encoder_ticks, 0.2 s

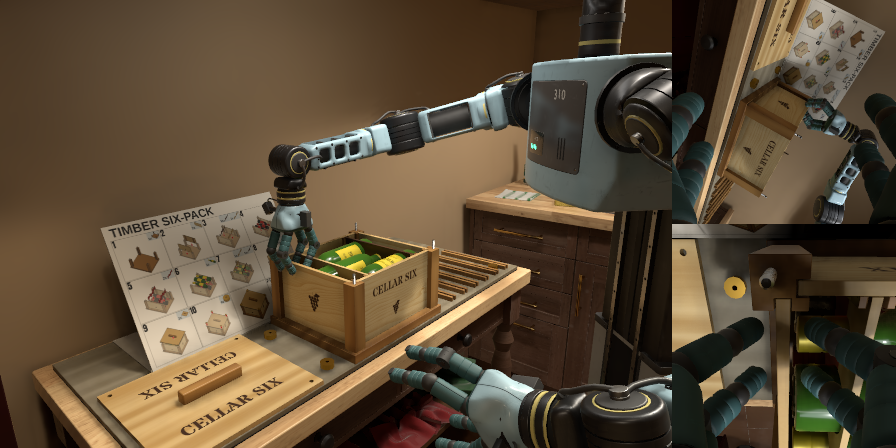R joints 73 25 -80 63 -105 84 -7, 583 -155 166, 2 2 -100, -71 -70 -3, 24, tips 19 -20 131, 19 20 131, -19 20 131, -19 -20 131. L joints -34 34 27 103 -65 64 -66, 390 332 165, 61 -73 -31, 48 3 87, 100, tips 19 58 131, 19 -58 131, -19 -58 131, -19 58 131. Torso joints 860. Base. Camera 507 841 533, -2 -96 -27, -100 3 -3
2883,2328,1135,2770,858,3004,1971,24,19,-20,131,19,20,131,-19,20,131,-19,-20,131,1665,2431,2360,3222,1308,2775,1302,100,19,58,131,19,-58,131,-19,-58,131,-19,58,131,860,0,0,2048

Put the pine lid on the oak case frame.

2902,2424,1178,2895,902,3037,2025,25,19,-20,131,19,21,131,-19,20,131,-19,-21,131,1664,2431,2361,3224,1307,2774,1303,100,19,58,131,19,-58,131,-19,-58,131,-19,58,131,860,0,0,2048
